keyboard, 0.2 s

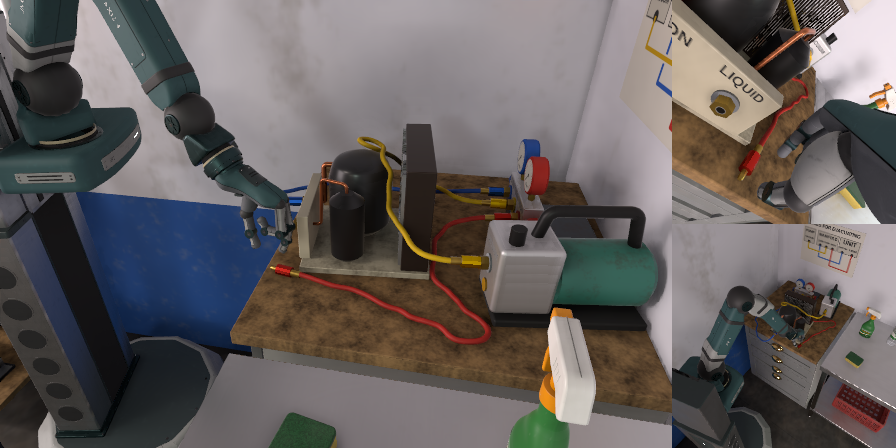R -122 442 648, 0 99 -16, 93 -6 -37, 21, tips 15 21 125, 15 72 125, 6 43 75. Base. Camera 735, -1 53 85, 100 2 0

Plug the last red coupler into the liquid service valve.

> s1 x1
